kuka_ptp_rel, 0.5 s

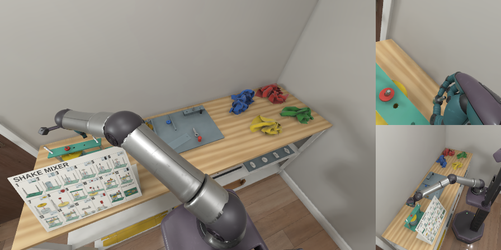R joints -35 64 9 45 -38 42 49, 676 443 194, 1 0 -100, 98 18 1, 8, tips 17 30 107, 18 62 108, 6 45 63, -10 43 56, -22 42 51. Torso joints 809. Base. Camera 16 127 832, 61 -25 -75, -37 -93 0

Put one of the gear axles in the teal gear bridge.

PTP_REL {A1 -3.45, A2 -0.87, A3 -0.60, A4 2.29, A5 -0.37, A6 -1.44, A7 1.55}
GRIP(0.0)
